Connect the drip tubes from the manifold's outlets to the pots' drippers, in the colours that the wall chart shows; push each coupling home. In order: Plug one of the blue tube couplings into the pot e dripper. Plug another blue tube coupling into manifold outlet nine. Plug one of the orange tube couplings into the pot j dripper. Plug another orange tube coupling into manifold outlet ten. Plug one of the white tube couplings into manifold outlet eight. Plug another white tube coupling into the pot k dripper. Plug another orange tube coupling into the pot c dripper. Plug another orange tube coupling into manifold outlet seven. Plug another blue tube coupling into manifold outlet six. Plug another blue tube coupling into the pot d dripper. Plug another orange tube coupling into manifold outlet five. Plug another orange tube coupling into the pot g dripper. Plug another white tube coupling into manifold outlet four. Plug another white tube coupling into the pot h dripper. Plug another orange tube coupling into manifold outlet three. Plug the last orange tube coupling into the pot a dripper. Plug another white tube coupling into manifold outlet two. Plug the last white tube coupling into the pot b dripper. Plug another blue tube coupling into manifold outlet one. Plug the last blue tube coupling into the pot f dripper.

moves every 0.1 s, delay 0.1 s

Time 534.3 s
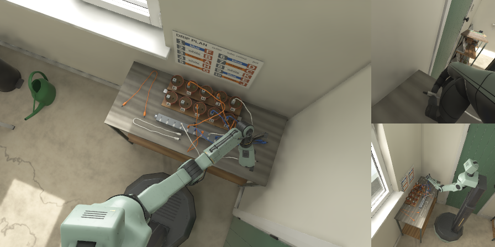C576 R591870290536593494483500402000t523541628i525567630m508552577r487550570e504813272

Rm500501499r500502499
R499499501i501497498r500502499
R498494502499497499500
R497487503497494497500
R495480505495491496500
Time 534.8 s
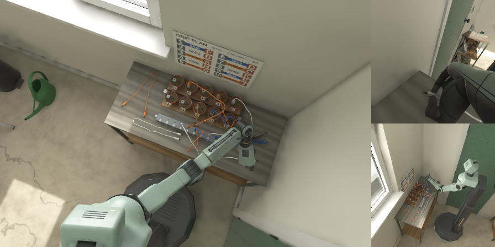C576 R591868291538592494486499401001t522540628i525568630m508554576r487552567e503814272

R493474507494489495500t501505498i500495498
R492470508493487494500t501506498
R491468508493486493500t501507497i501494497
R490466509493485493500t501508497i501493497
R489465509492485493500t501508497i501492496
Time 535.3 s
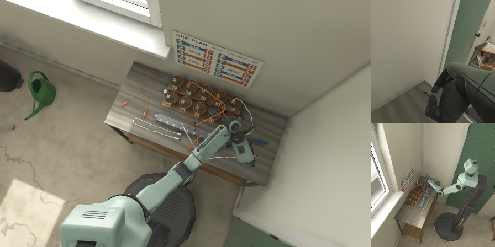C576 R587850296550587494512487402000t523541628i525567630m508554576r487552567e491822269

R489465510492485493500t502509496i502491495
R489466510492486493500
R488466510492486493500t502510496i502491495
R488466510492485493500t501510496
R487466510492485492500
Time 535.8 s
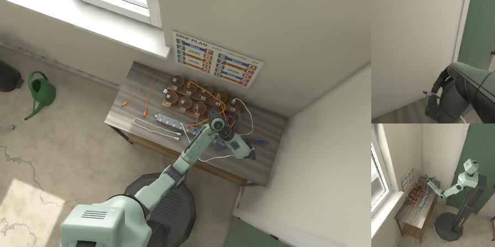C576 R581832301560580497533471410000t523541628i525567630m508554576r487552567e482826267

R486467510492485493500
R485468512492485493500
R484468512492485493500
R483469512492485493500
R482470513492485493500
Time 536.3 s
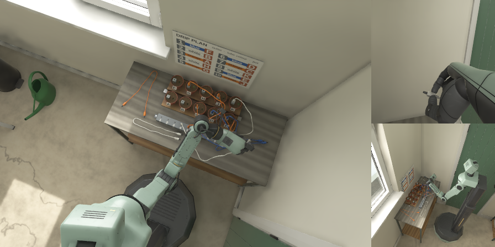C576 R572812308570571505554452431000t523542628i525567630m508554576r487552567e472831261

R482471513492485492500
R481472513492485492500
R479473515492486493500
R479475516492486493500
R478476516492485493500
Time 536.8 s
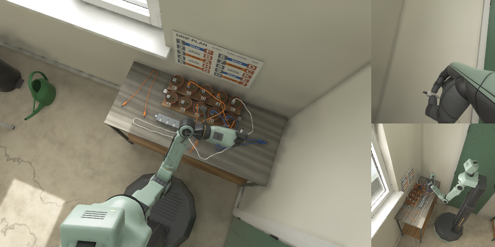C576 R563798315576564513561436453000t523542628i525567630m508554576r487552567e467833257

R477478517492485492500
R477480517492486492500
R477482519491486493500
R476485520491486493500
R476486520491486492500
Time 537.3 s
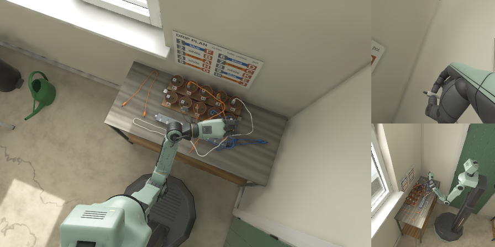C576 R550786325579556524561422482000t523542628i525567630m508554576r487552567e462835253

R477489520491486492500
R478492520491487493500
R478495521490487493500
R480497520491488493500
R488499512495492496500
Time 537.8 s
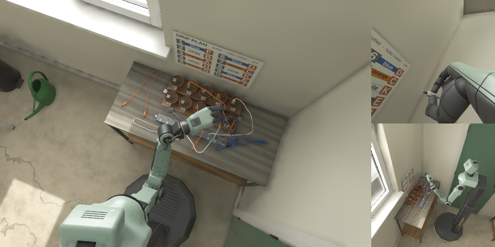C576 R537781337579550534550414512000t523542628i525567630m508554576r487552567e458836250

R497500504
R501501500500499500500t502508496i501492496
Rt501505498i500495498
Rt501504498i500496498
Ri501496498
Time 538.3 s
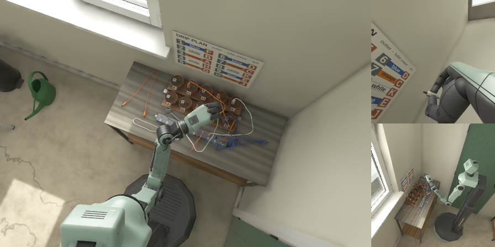C576 R535781339579550536547413517000t523541628i525567631m508554576r487552567e458836248

hold
R500500500
R494501507496496498500
R486503516492492495500
R482505520489490492500t501505498
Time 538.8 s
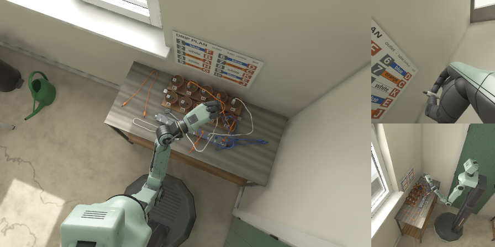C576 R533781342579549537544413522000t523541628i525567631m508554576r487552567e457836248

R482508521488489492500
R484511520488489492500t501506498i501494497
R485513520488489492500t501507497i501493497
R487515519488489492500t501508497i501492496
R488518518488489492500t501509496
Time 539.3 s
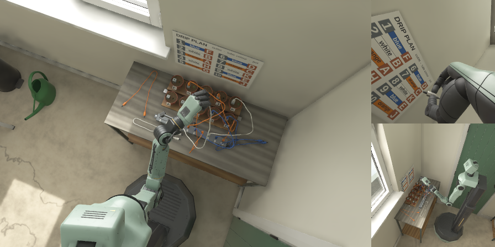C576 R524786353578546542523416549000t524541628i525567631m508554576r487552567e456837246

R489520517487490492500t501510496i502491495
R491521517487491492500
R492523516487491492500
R493524514487491491500
R495525513487491491500
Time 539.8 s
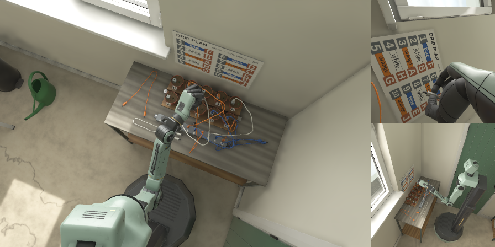C576 R519798363578544544500429571000t524542628i525567631m508554576r487552567e456837244

R496525512487492491500
R496526512487492491500
R497527511487492491500
R499526510487492491500
R499526509487492491500
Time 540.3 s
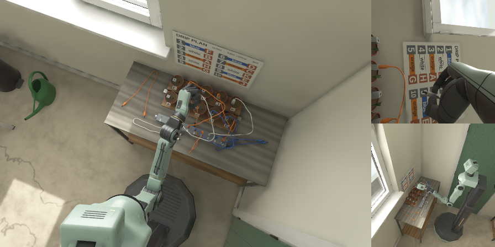C576 R517812369579541545477451584000t524542628i525567631m508554576r487552567e456837243

R499527509487492491500
R499527509487493490500
R500527509487493490500
R501526509488493491500
R503522510490494493500t501509496
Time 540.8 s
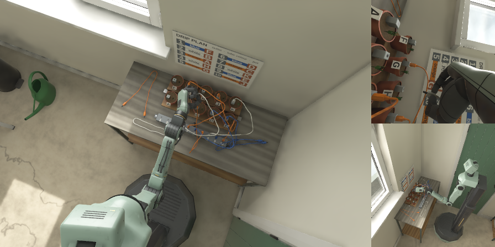C576 R517827374581537546458479589000t524542628i525567631m508554576r487552567e457837245

R504518511492495495500
R506513513495497497500t501508497i501492496
R509508514498498498500t501506498i501494497
R510506514t501507497i501493496
R511504514t501505498i501494497
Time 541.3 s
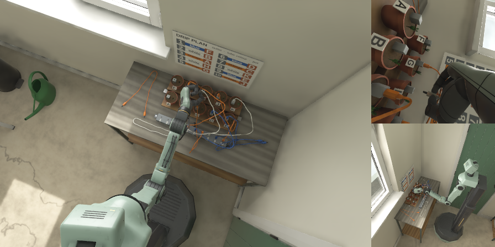C576 R520835381580535548451492587000t524541629i525567631m508554576r487552567e460836250

R510504513i501495497
R509503512t499505498
R506503509
R504501507
R503501504
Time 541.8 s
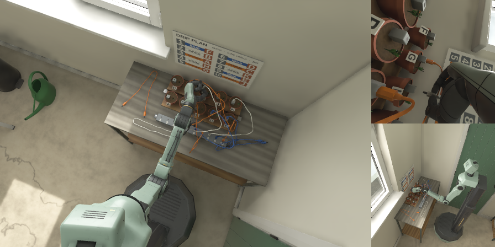C576 R525837388580535548451492587000t523541629i525567631m508554576r487552567e463834257

hold
R500500500
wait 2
R500503500
R500507500499501501500
R500510500
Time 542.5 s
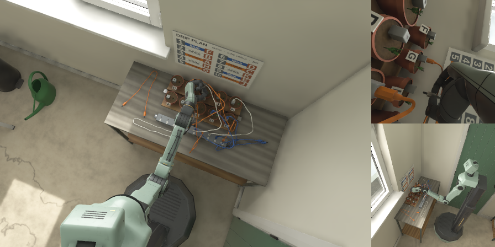C576 R525837389580535548451491587000t522541629i525567631m508554576r487552567e463833258

R500510500i501494497
R500510499
R500508499
R500505500
hold
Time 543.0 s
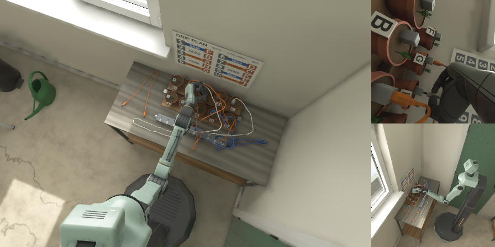C576 R525843388580536547452492587000t522541629i525567631m508554576r487552567e463834257

hold
hold
Rt501508497i501491496m500500502r500499501
Rt502514493i503486492r500499502
Rt503520489i504481488m500500501r500499501
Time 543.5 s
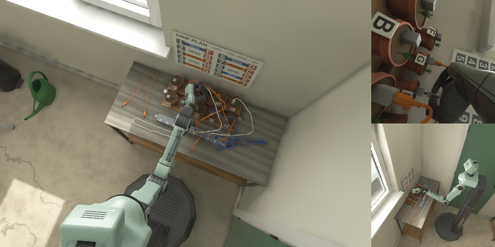C576 R525843388580536547452492587000t522541629i525567631m508554576r487552568e463834257

R501503500t504523487i505479486
R501505499t504525485i505477484m500500499r500500499
R501508499t504526485i506476483r500501499
R501512499
R502514499m500500499
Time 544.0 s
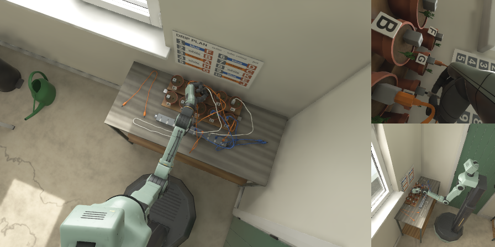C576 R526844388580536547452492587000t522542629i525567631m508554577r487551568e463834257

R502516499i506475482
R502515499
hold
hold
hold
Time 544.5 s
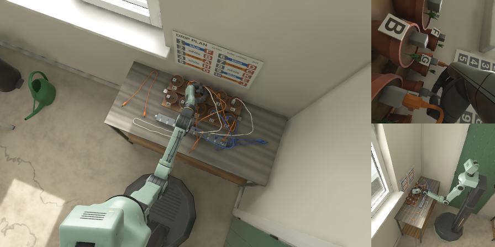C576 R526846388580536548452491587000t520543628i524567631m508554576r487552568e463834256

R500507500
R499503501
R499503501t504518490i504482488m500500503r500499502
Rt502505496i501496495m500498508r500499506
Rt501495500i499507499m499500510r500496509
R499503501t502494500i499509499r500497508
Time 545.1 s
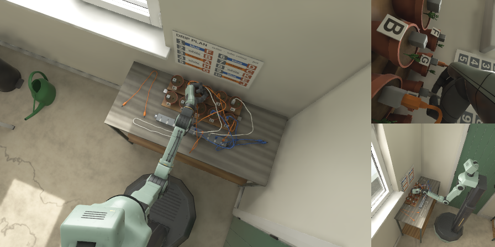C576 R526846388580536547452492587000t521543628i524568630m508552581r487551572e463834257

Rt502493501i499509500m500501505r500499506
Rt501496501i500504501
Rt500499500m500500502r500500502
Rt500498500i500502500m500499502
R498497498i499502500
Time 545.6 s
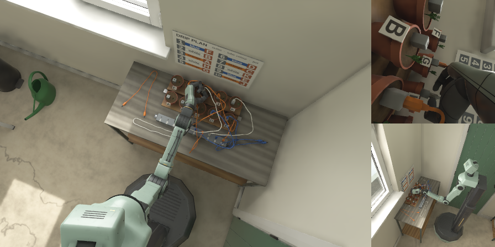C576 R525846388580536547452492587010t523536629i524577631m508553588r487549579e463834257

R494494496t500498500
R489490493
R487487492
R488488493
R490490495
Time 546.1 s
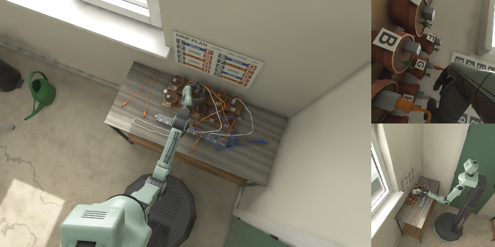C576 R521842386580536547452492587012t522534629i523578631m508552590r487548580e461835254

R494494497
hold
hold
hold
R498497497
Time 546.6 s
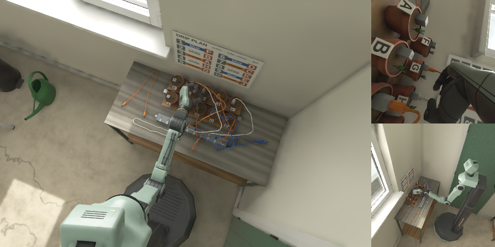C576 R518840384580536547452492587012t522534629i523579631m508552589r487548580e460835252

R495493492
R491491488
R489489485
R488486484
R487485485499499501500
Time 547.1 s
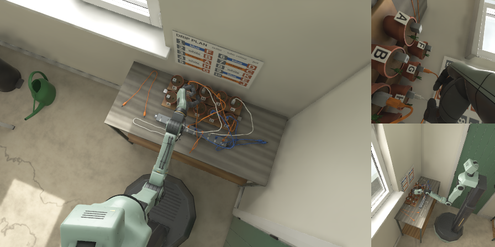C576 R513834377580536547452492587012t522534629i523579631m508552589r487548580e457836246

R484478496498498505500
R480471507496496510500
R476466513495495514500
R473464514495494516500
R471465513496493516500
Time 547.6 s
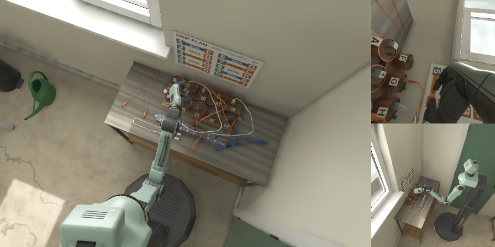C576 R503821379570551550448489585012t522534629i523579631m508552589r487548580e459835253

R471467512496493517500
R471471511496493517500
R472476511495494517500
R473484511494495518500
R473490512494496518500
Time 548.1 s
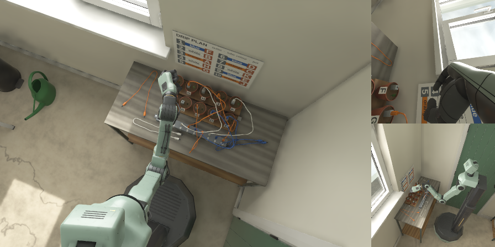C576 R484806386541575551443477579012t522534629i523579631m508552589r487548580e464827275

R473497512493497517500
R473504512492497516500
R472511511491497516500
R470517510490497515500
R468522508489496514500
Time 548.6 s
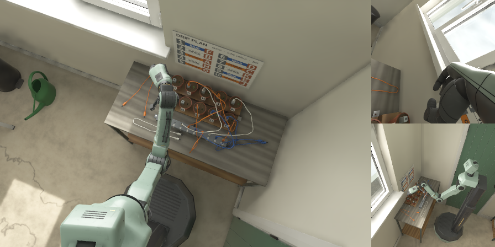C576 R469810391516590541447473580012t522534629i523579631m508552589r487548580e465822283

R466527506488495513500
R465530503488495511500
R463533501488494510500
R463535499488494509500
R463535497488493507500
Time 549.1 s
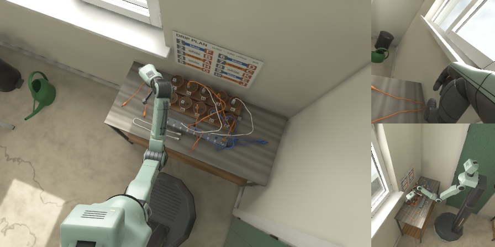C576 R446828392491598516443482580012t522534629i523579631m508552589r487548580e461820288

R464536496489493507500
R465537495489493507500
R467538493489493506500
R468538493490493505500
R470540493490493505500
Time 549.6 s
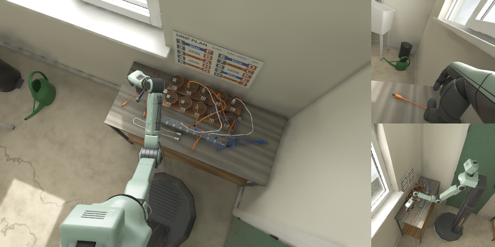C576 R428847388480598494435491575012t522534629i523579631m508552589r487548580e457819290

R472540492490494505500
R477536492491496504500
R481531493493497503500
R487524494495498502500
R491517495497499501500
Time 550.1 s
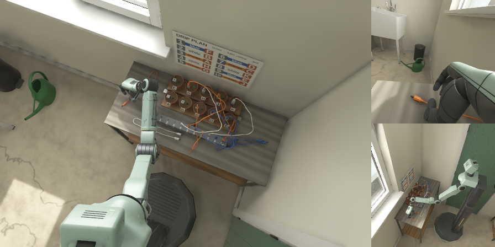C576 R414867383475593475428499570012t522534629i523579631m508552589r487548580e453816294

R496508498
R499502500500500500500
hold
hold
R497505496500499500500
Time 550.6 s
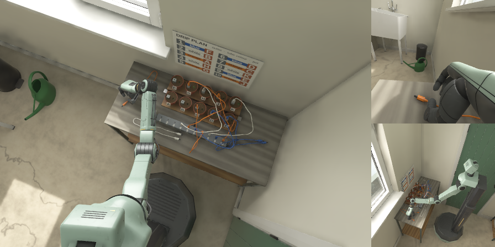C576 R413870383474593473428500569012t522534629i523579631m508552589r487548580e452815295

R493510492
R490515490500499500500
R490518490500499500500
R494519493500499500500
R498517498
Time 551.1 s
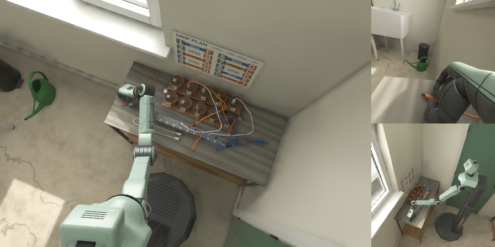C576 R408877378475593472426500568012t522534629i523579631m508552589r487548580e451818292

R500512500
R500508500
hold
hold
Rt499503501i500497501
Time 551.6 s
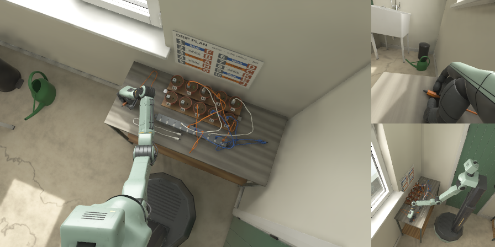C576 R408881378475593472426500568012t523534628i523578630m508552589r487548580e450817292

Rt499505501i500496501
R500504499i500495500
Rt499503500i501495500
Ri501495500
Ri501495500
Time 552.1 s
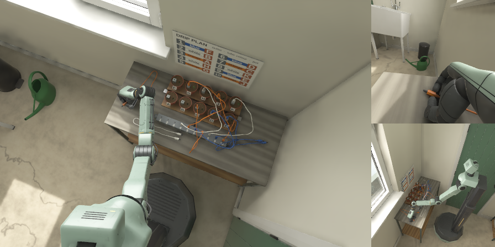C576 R408881378475593472426500568005t523538628i524573630m508552589r487548580e450817292

Rt499502500i500495500
R500504499t499503501i500495501
Rt499499500i499500500
Rt500502499i501498498m500500499r500500499
Rt500505497i501495496m500500496r500500496
